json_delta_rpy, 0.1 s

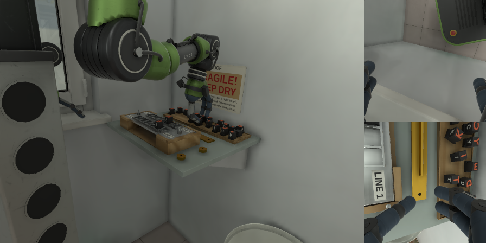R 373 -251 100, 45 -6 -89, 85 -29 45, 25, tips 0 -21 145, 12 20 147, -12 20 147. L 153 193 52, 32 -11 -94, -88 32 -34, 126, tips 0 75 145, 12 -74 147, -12 -74 147. Base. Camera -312 -472 309, 87 37 -31, 41 -91 4

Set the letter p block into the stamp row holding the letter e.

{"right": {"position": {"x": 5.6, "y": -8.8, "z": -2.1}, "rotation": {"roll": -3.3, "pitch": 1.6, "yaw": 7.8}, "grip": 0.19}}
